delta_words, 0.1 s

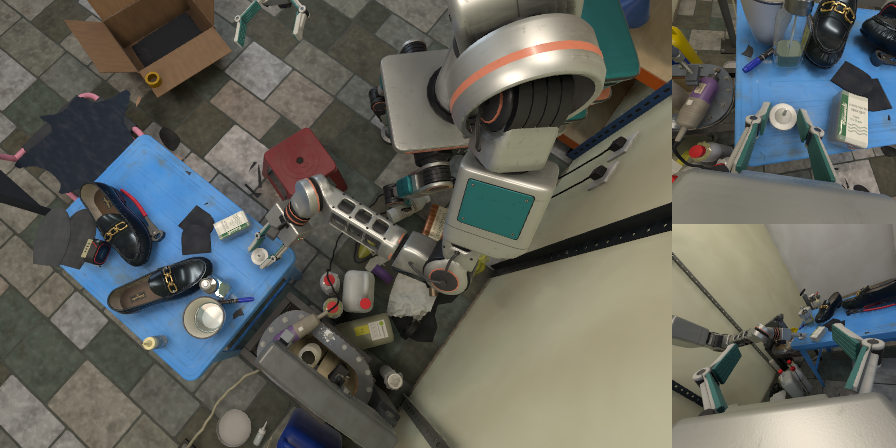R -163 787 622, -14 7 -99, -93 34 15, 144. L -207 1046 167, -58 70 -42, -58 0 81, 46. Camera 1550, 0 97 23, 100 0 0

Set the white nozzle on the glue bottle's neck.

R tipaway 0 open 1 L up 20 tipaway 0 close 10
